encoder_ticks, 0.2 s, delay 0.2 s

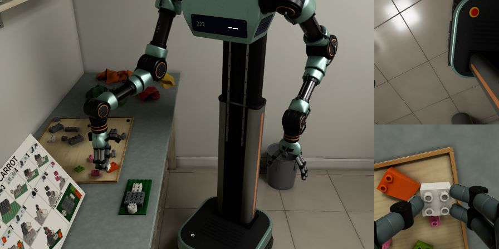R joints 19 5 66 5 -83 -27, 519 -278 873, 2 2 -100, 90 43 3, 25, tips 0 -22 145, 12 21 146, -12 21 147. L joints -52 13 102 11 -50 93, 67 297 789, -1 0 -100, 0 -100 0, 126, tips 0 75 145, 12 -74 147, -12 -74 147. Torso joints 915. Base. Camera 1293 636 1681, -72 -49 -49, -55 83 -2
2260,2100,2795,2106,1103,1738,25,0,-22,145,12,21,146,-12,21,147,1461,2197,3205,2170,1478,3108,126,0,75,145,12,-74,147,-12,-74,147,915,0,0,2048

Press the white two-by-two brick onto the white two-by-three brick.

2263,2108,2785,2116,1109,1734,11,0,4,134,12,0,138,-12,-1,138,1459,2185,3213,2156,1471,3110,126,0,75,145,12,-74,147,-12,-74,147,915,-15,88,2112
